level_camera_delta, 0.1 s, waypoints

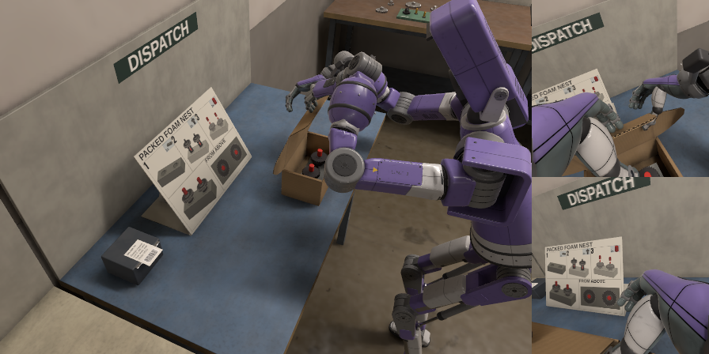R 116 769 1197, -29 71 -64, -91 0 41, 65, tips 14 4 124, 21 84 125, 4 84 125, -12 86 121. L 189 695 1098, 9 97 25, 91 2 -41, 61, tips 15 -9 125, 21 -84 125, 4 -87 125, -12 -87 121. Base. Camera 1840, 0 67 74, 100 0 0

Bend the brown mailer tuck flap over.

R498500502500500500484t501511500i500501500m500500500r500501500 L510523496499500499498t500500500m500505501r500504500 B500500500
